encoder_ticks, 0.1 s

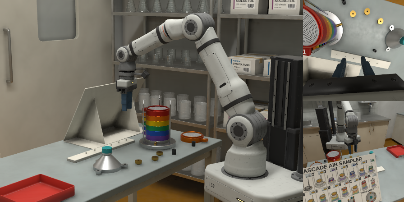R joints 70 27 89 1 65 160, 255 -528 193, 1 0 -100, 77 63 1, 40. Torso joints 430. Base. Camera 1144 1181 621, -50 -84 -20, -86 51 0
2844,2350,3059,2056,2783,3872,40,430,0,0,2048

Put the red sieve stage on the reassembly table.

2910,2358,3008,2056,2826,3887,40,430,0,0,2048
